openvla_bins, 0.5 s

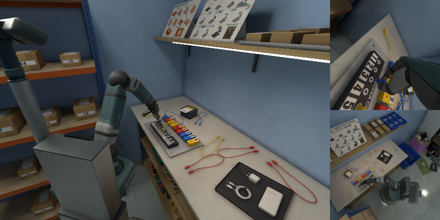R -40 91 1276, 43 83 35, -14 -31 94, 1, tips 15 36 124, 16 61 125, 6 45 63. Base. Camera 742, -3 -89 -45

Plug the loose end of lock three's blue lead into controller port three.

128 135 132 129 128 128 0 128 128 128 128 128 128 128 128 128 128 128 128
